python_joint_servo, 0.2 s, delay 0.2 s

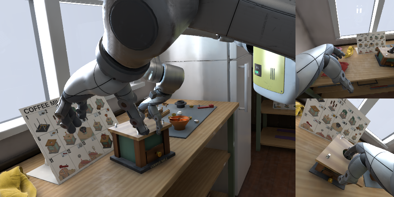R joints 98 34 -104 110 -110 90 -35, 518 -95 137, 0 -2 -100, 68 -73 1, 66, tips 12 10 134, 26 92 136, 7 92 135, -11 43 69. L joints 22 80 0 105 110 -67 12, 582 419 342, -9 -50 -86, -94 33 -10, 104, tips 9 10 133, 25 -112 135, 6 -113 135, -11 -113 131. Torso joints 752. Base. Camera 514 845 473, 0 -97 -23, -100 2 -8
right.servo_j([1.712, 0.593, -1.816, 1.912, -1.928, 1.565, -0.606])
right.gripper.move(0.066)
right.move_thumb(0.012, 0.010, 0.134)
right.move_index(0.026, 0.092, 0.136)
right.move_middle(0.007, 0.092, 0.135)
right.move_ring(-0.011, 0.043, 0.069)
left.servo_j([0.392, 1.391, 0.001, 1.834, 1.924, -1.170, 0.217])
left.gripper.move(0.104)
left.move_thumb(0.009, 0.010, 0.133)
left.move_index(0.025, -0.112, 0.135)
left.move_middle(0.006, -0.113, 0.135)
left.move_ring(-0.011, -0.113, 0.131)
torso.move(0.752)
base.move(0.000, 0.000, 0.000)

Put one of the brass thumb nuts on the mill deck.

right.servo_j([1.754, 0.625, -1.790, 1.935, -1.885, 1.584, -0.630])
right.gripper.move(0.064)
right.move_thumb(0.012, 0.011, 0.134)
right.move_index(0.026, 0.091, 0.136)
right.move_ring(-0.011, 0.043, 0.071)
